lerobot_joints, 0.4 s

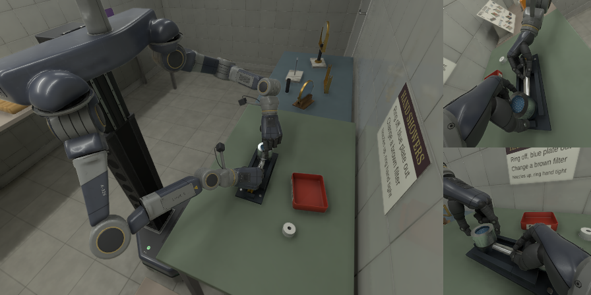R joints 44 42 -104 93 9 -23 86, 475 70 37, 5 72 -69, 98 11 18, 0, tips 17 38 123, 16 58 125, 7 44 65, -10 43 58, -22 41 52. L joints 59 62 -86 91 85 -65 -42, 480 173 72, 0 0 -100, -38 92 0, 46, tips 15 -5 124, 15 -89 126, 6 -43 74, -10 -41 66, -21 -40 59. Torso joints 623. Base. Camera 602 -474 702, -32 65 -69, 92 38 -6
{"right_j1.pos": 44.2, "right_j2.pos": 41.5, "right_j3.pos": -104.3, "right_j4.pos": 93.3, "right_j5.pos": 9.1, "right_j6.pos": -23.2, "right_j7.pos": 86.1, "right_grip.pos": 0, "right_thumb_x.pos": 16.7, "right_thumb_y.pos": 38.4, "right_thumb_z.pos": 123.3, "right_index_x.pos": 16.4, "right_index_y.pos": 57.9, "right_index_z.pos": 125.4, "right_middle_x.pos": 6.6, "right_middle_y.pos": 44.3, "right_middle_z.pos": 64.8, "right_ring_x.pos": -10.0, "right_ring_y.pos": 42.6, "right_ring_z.pos": 57.6, "right_little_x.pos": -21.9, "right_little_y.pos": 41.2, "right_little_z.pos": 52.3, "left_j1.pos": 59.1, "left_j2.pos": 61.6, "left_j3.pos": -85.9, "left_j4.pos": 91.0, "left_j5.pos": 85.2, "left_j6.pos": -65.3, "left_j7.pos": -41.9, "left_grip.pos": 48, "left_thumb_x.pos": 15.1, "left_thumb_y.pos": -4.8, "left_thumb_z.pos": 124.4, "left_index_x.pos": 14.9, "left_index_y.pos": -88.6, "left_index_z.pos": 125.6, "left_middle_x.pos": 6.4, "left_middle_y.pos": -43.3, "left_middle_z.pos": 74.0, "left_ring_x.pos": -9.7, "left_ring_y.pos": -40.6, "left_ring_z.pos": 65.5, "left_little_x.pos": -21.4, "left_little_y.pos": -39.7, "left_little_z.pos": 58.6, "t1.pos": 622.8, "forward.pos": 0.0, "left.pos": 0.0, "turn_left.pos": 0.0}

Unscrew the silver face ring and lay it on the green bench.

{"right_j1.pos": 44.0, "right_j2.pos": 41.3, "right_j3.pos": -104.5, "right_j4.pos": 93.0, "right_j5.pos": 9.1, "right_j6.pos": -23.2, "right_j7.pos": 86.1, "right_grip.pos": 0, "right_thumb_x.pos": 16.4, "right_thumb_y.pos": 41.4, "right_thumb_z.pos": 122.4, "right_index_x.pos": 16.9, "right_index_y.pos": 50.4, "right_index_z.pos": 122.6, "right_middle_x.pos": 6.6, "right_middle_y.pos": 44.3, "right_middle_z.pos": 64.7, "right_ring_x.pos": -10.1, "right_ring_y.pos": 42.7, "right_ring_z.pos": 57.4, "right_little_x.pos": -21.6, "right_little_y.pos": 41.2, "right_little_z.pos": 52.2, "left_j1.pos": 41.7, "left_j2.pos": 67.7, "left_j3.pos": -81.5, "left_j4.pos": 67.7, "left_j5.pos": 103.2, "left_j6.pos": -89.6, "left_j7.pos": -91.3, "left_grip.pos": 48, "left_thumb_x.pos": 14.6, "left_thumb_y.pos": -4.4, "left_thumb_z.pos": 124.4, "left_index_x.pos": 14.9, "left_index_y.pos": -89.2, "left_index_z.pos": 125.6, "left_middle_x.pos": 6.4, "left_middle_y.pos": -43.2, "left_middle_z.pos": 74.0, "left_ring_x.pos": -9.7, "left_ring_y.pos": -40.9, "left_ring_z.pos": 65.0, "left_little_x.pos": -21.3, "left_little_y.pos": -38.7, "left_little_z.pos": 59.8, "t1.pos": 623.8, "forward.pos": 0.1, "left.pos": 0.0, "turn_left.pos": 0.0}
